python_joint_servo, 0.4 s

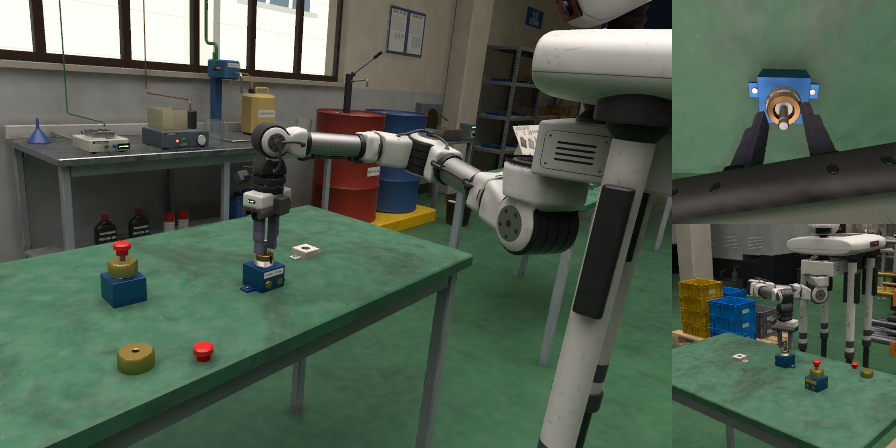R joints 36 99 -86 99 -81 93 -125, 742 126 92, 1 0 -100, 15 -99 0, 36. Torso joints 574. Base. Camera 42 879 446, 55 -79 -28, -81 -59 8
arm.servo_j([0.629, 1.721, -1.493, 1.726, -1.417, 1.615, -2.190])
arm.gripper.move(0.036)
torso.move(0.574)
base.move(0.000, 0.000, 0.000)

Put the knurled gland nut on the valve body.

arm.servo_j([0.592, 1.786, -1.428, 1.675, -1.343, 1.682, -2.197])
arm.gripper.move(0.074)
